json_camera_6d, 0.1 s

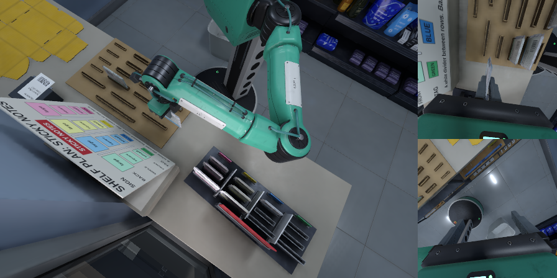R -377 -811 725, -7 32 94, -51 -83 24, 110. L -134 -90 678, -8 31 95, 57 -76 30, 7. Base. Camera 795, 8 -32 -94
{"right": {"position": [-0.377, -0.811, 0.725], "rotation": [-0.858, 0.463, -0.223, -0.509, -0.825, 0.243], "gripper": 0.110}, "left": {"position": [-0.134, -0.090, 0.678], "rotation": [-0.816, -0.565, 0.122, 0.573, -0.763, 0.300], "gripper": 0.007}, "base": [0.000, 0.000, 0.000]}

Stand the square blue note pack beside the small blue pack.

{"right": {"position": [-0.377, -0.811, 0.724], "rotation": [-0.858, 0.463, -0.224, -0.509, -0.826, 0.243], "gripper": 0.110}, "left": {"position": [-0.093, -0.057, 0.655], "rotation": [-0.806, -0.578, 0.126, 0.586, -0.753, 0.299], "gripper": 0.000}, "base": [0.000, 0.000, 0.000]}
